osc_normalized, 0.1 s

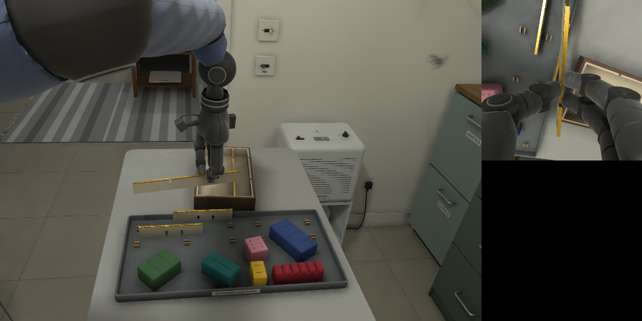R 776 -57 151, -2 7 -100, -1 100 7, 0, tips 0 -11 176, 15 10 178, -15 10 177. Base. Camera 573 -821 677, 29 80 -53, 95 -31 6

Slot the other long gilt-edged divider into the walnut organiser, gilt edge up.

[0.061, 0.137, 0.003, -0.001, 0.002, 0.227, 1.00, 0.000, 0.000, 0.000, 0.000, 0.000, 0.000, 0.000, 0.000, 0.000, 0.000, 0.000, 0.000]
